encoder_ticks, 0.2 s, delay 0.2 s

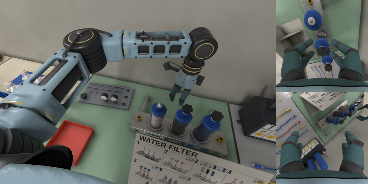R joints 35 106 -20 95 -47 96 116, 371 -442 1253, 12 47 -87, 34 81 48, 112, tips 19 -66 131, 19 66 131, -19 66 131, -19 -66 131. L joints 93 16 -89 84 93 -92 -122, 478 6 1107, 0 1 -100, 98 -18 0, 43, tips 18 30 131, 19 -30 131, -19 -29 131, -19 30 131. Torso joints 809. Base. Head 25 50. Camera 118 21 1506, 59 28 -76, 42 -91 -1
2446,3253,1820,3125,1509,3143,3368,112,19,-66,131,19,66,131,-19,66,131,-19,-66,131,3107,2234,1038,3008,3103,997,659,43,18,30,131,19,-30,131,-19,-29,131,-19,30,131,809,0,0,2048,2331,2614

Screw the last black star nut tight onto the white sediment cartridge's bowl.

2467,3268,1786,3120,1521,3141,3345,112,19,-66,131,19,66,131,-19,66,131,-19,-66,131,3110,2225,1038,3014,3103,994,674,44,18,30,131,19,-30,131,-19,-30,131,-19,30,131,809,20,36,2138,2330,2615
